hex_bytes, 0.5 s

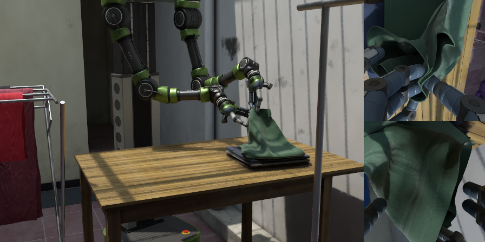R 306 356 1890, 78 45 -43, 53 -11 84, 92, tips 0 -55 145, 12 54 147, -12 54 146. L 334 300 1877, 0 93 -36, 22 -35 -91, 0, tips 0 6 146, 12 -8 148, -12 -9 147. Base. Camera 1328, 0 18 98, 100 1 0

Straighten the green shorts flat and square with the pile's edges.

84376F8B58157DD82744B800800800800800800800800800800800800800800800FFF800800800800800800800800800800800800
